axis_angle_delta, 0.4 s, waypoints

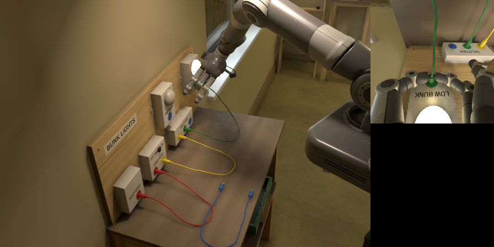R 826 -53 191, 44 30 -85, -46 88 7, 11, tips 0 -19 157, 30 95 176, 0 15 160, -30 95 176. Camera -273 885 976, 66 -50 -56, -64 -76 -7

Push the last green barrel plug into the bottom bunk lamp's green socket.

position: 0.0 0.1 0.0; gripper: 2.5; thumb: 0.0 -0.5 0.0; index: 0.0 2.1 -1.2; middle: 0.0 0.8 0.0; ring: 0.0 2.2 -1.3
